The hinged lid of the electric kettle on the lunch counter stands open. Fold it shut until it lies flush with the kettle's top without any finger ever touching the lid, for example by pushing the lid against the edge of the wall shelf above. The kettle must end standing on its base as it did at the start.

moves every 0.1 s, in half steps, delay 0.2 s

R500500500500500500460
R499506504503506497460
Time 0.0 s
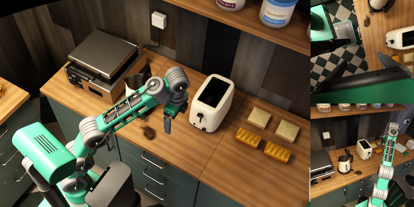C554 R518804442500600500554500584110e440780416

R495516512504514493460
R491528524506524487500
R489540535510534482460
R489540535512534482463
R491532526510528485500
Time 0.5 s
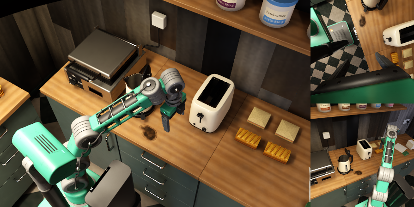C554 R517809446507600503564494577089e434778415

R493524521510522488500
R496522517509518489500
R495520519509518492500
R491526524512522492500
R489542535520532485500
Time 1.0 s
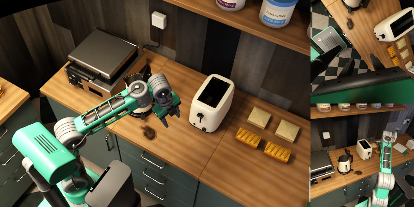C554 R515817452520598509578479559056e420774411

R483556548528542482500
R480562556535544482500
R481562557538542485500
R482566560544540487500
R479568563549536488500
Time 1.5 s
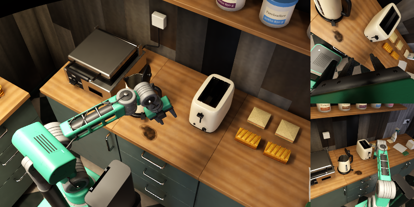C554 R512830463537591520588459525056e407774405

R478570567553530492500
R478570570555524496500
R477570572558518499500
R476570573560512503500
R476566573562504507500
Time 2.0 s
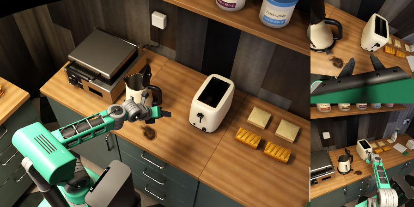C554 R507847480552573544585453479056e397776399

R477564572561500511500
R478558570560496516500
R480552569560492518500
R485544565559490523500
R490536559554488526500
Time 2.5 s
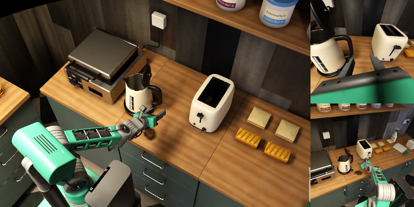C554 R501864498547547574588479458056e405778404

R494526552548488527500
R497518542541490523500
R500510531530492517500
R501506521520494511500
hold
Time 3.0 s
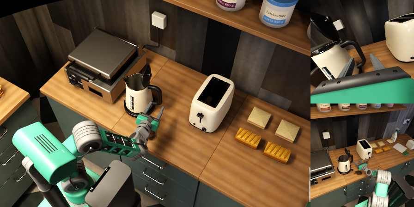C554 R499872512533522592592515463056e433787415

R500500503
hold
hold
R506502515
R510504532
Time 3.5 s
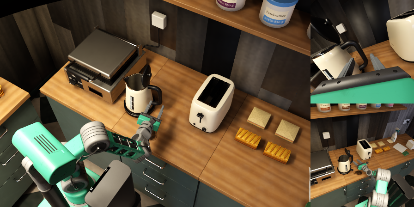C554 R499872514531518594592520466056e439792417

R515510551
R519510562
R521512566
R520510563
R515510551
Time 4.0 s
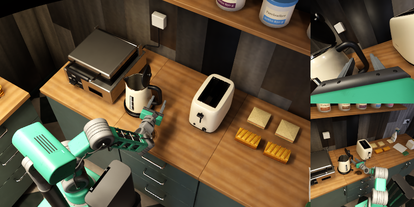C554 R502874525530517594592520467056e442794423

R512506536
R506502518
hold
R500500500
R500500500500500500460
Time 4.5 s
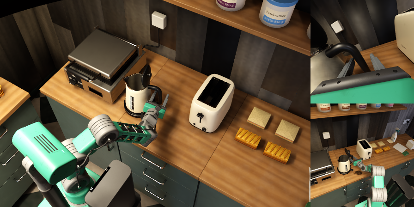C554 R506876535530517594592520466056e445797429

R500500500500500500460
R500500500500500500460
hold
R500500500500500500460
R500500500500500500460
R498500499500500500465
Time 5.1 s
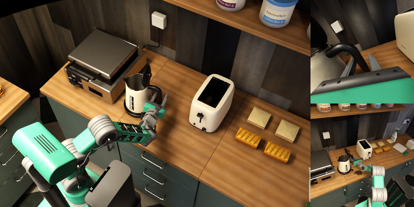C554 R506876535531517594592520466040e445797429

R500500500
hold
hold
hold
R500486500
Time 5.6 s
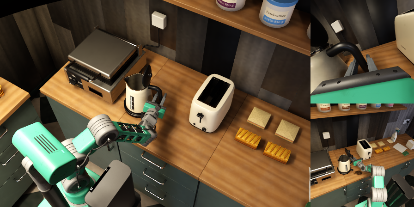C554 R506876535531517594592519466029e445797429

R500470500
R500440503
R502414504
R501394508504498508500
R502384517504496508500
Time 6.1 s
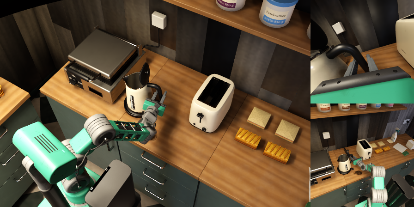C554 R506869535531518593593517466032e442794428

R501376524504496508500
R500382528502494510500
R498382534504494508500
R495386537504494508500
R490388544503494505500
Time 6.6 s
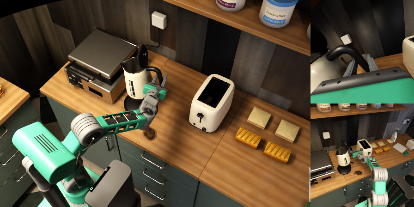C554 R506840541527518595593519470034e432785423

R488390549503492505500
R484392554503492505500
R481394557502492507500
R478400562502492507500
R475404565503492505500
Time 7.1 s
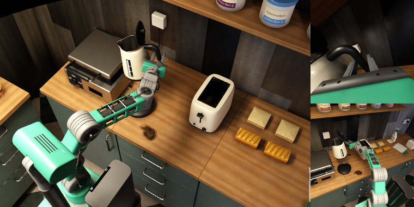C554 R503813554521518596595519476034e429782423

R476416561505492507500
R478424555503492505500
R484438541502494507500
R490456528502496507500
R495476512
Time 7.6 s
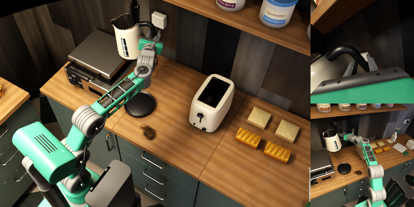C554 R497792570514518597597519483034e433783431

R497488503
hold
hold
R498496496502500507500
hold
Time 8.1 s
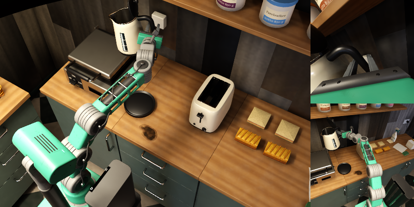C554 R496788574513518598597519484034e434785434

hold
R513494497502500510500
R527494499503500513500
R537496499503498515500
R538496501503498515500
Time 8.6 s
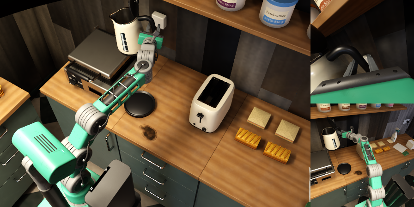C554 R498788573513517598597520484034e435785434

R536498501501500514500
R536496501501500514500
R536496501503500515500
R538498501503500515500
R534496500503500513500
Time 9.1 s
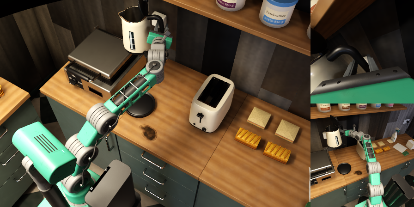C554 R507789574510517598595528486034e444792439

R527496499503500513500
R517494498
R505496497502500510500
hold
hold
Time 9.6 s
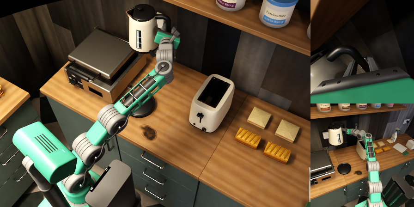C554 R515789575509517598594532486034e453800443

R497496497500500510500
hold
hold
hold
R497494495502500510500
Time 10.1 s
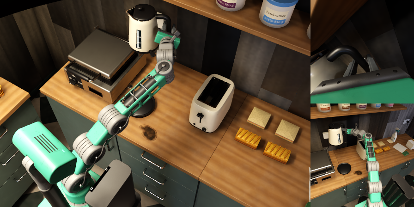C554 R515789575509518598593533486034e454801444

R497496495
R496506486
R493520476501502508500
R491538461501506508500
R487550450501508508500
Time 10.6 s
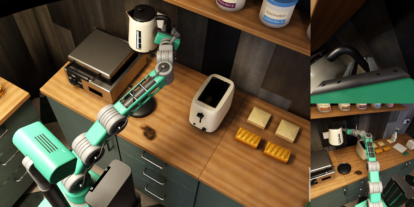C554 R515791574509517598593534486034e453800443

R486568439501508508500
R487576435500508510500
R487582435500508510500
R484582438500508510500
R483586442501508508500
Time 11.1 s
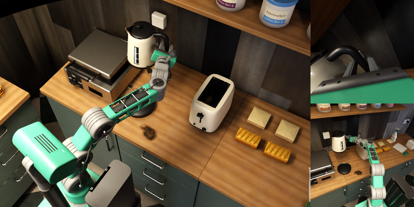C554 R512808560516516597592534479034e441788431

R485586446501508508500
R485592449501506508500
R486590454501506508500
R486594457502506510500
R485594462502506510500
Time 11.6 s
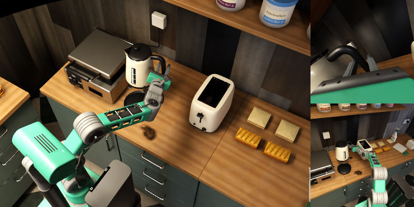C554 R509832545523516596590534473034e434785424

R487600466501506508500
R489598470501504508500
R491594477502504510500
R493584484
R494568492
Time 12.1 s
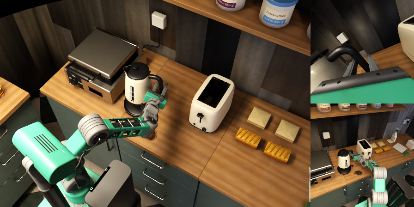C554 R506858536528517595588534468035e438789425

R497550497
R500532497
R500524497
R498516499
R498512499
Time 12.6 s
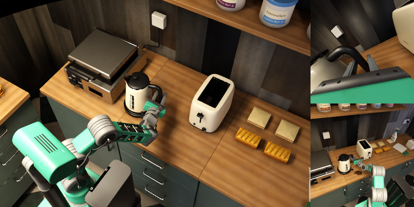C554 R505874535528517594588535467035e445797428

hold
R497508497
hold
hold
R496502502
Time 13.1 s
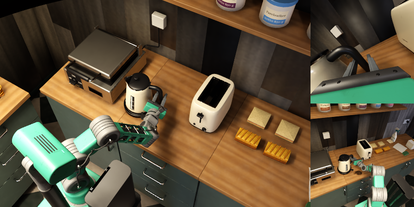C554 R506875535528516595588536468035e447799429

R496502502498500496521
hold
R497502500500500500500
hold
hold
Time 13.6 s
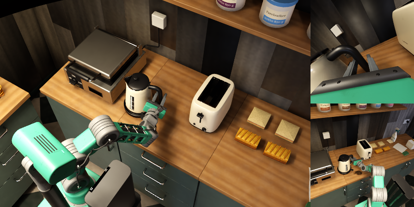C554 R505875535529516594589532467034e446798429

hold
hold
hold
R500498497
R496496486
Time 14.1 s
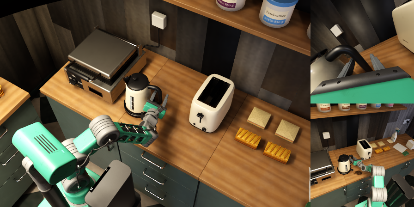C554 R505875535528516594588534468056e446798429

R493494471
R485492452
R480490437
R476488426
R475484420
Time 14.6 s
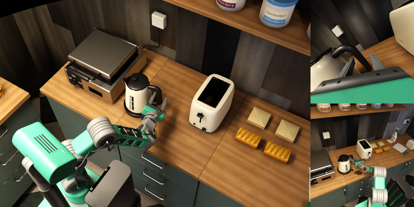C554 R503874528529517594588534467056e445797426

R474486422
R478486430
R483492445
R489494463
R492496481
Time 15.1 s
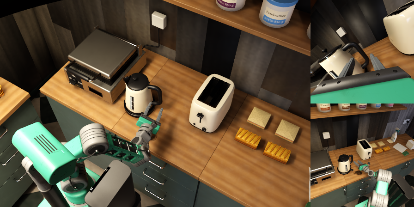C554 R497871508529517594588534467056e439792415

hold
R500500500
hold
hold
hold
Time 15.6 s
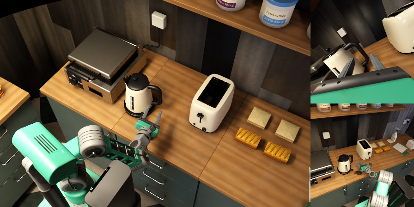C554 R496870505529516594588534467056e437791412

hold
hold
hold
hold
hold
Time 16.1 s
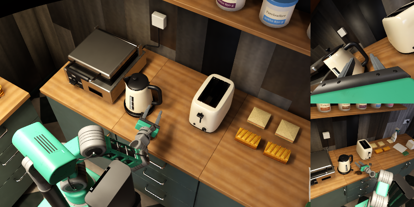C554 R496870505529516594588534467056e437791412

hold
hold
hold
hold
hold
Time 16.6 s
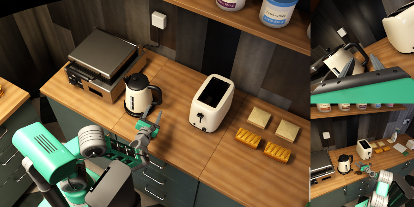C554 R496870505529516594588534467056e437791412

done
